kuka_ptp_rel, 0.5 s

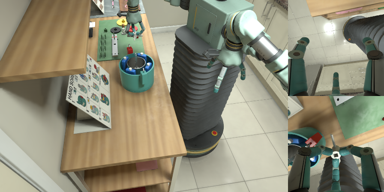R joints 92 61 -76 128 -124 126 8, 378 -279 1083, 1 1 -100, -97 -26 -1, 18, tips 0 -18 131, 15 9 131, -15 8 131. L joints 101 74 -58 133 -127 161 -92, 276 346 1189, 0 0 -100, 1 -100 0, 142, tips 0 82 147, 71 -41 147, -71 -41 147. Torso joints 419. Base. Camera 838 748 1780, -29 -59 -75, -88 47 -3

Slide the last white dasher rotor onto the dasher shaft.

R: PTP_REL {A1 3.64, A2 -19.66, A3 -1.29, A4 -9.05, A5 1.16, A6 0.01, A7 -2.99}
R: GRIP(3.9)
R: SET_thumb({thumb_x 0.0, thumb_y -1.1, thumb_z 1.4})
R: SET_index({index_x -0.2, index_y 0.3, index_z -1.0})
L: PTP_REL {A1 0.05, A2 0.02, A3 0.05, A4 0.06, A5 0.06, A6 0.05, A7 0.03}
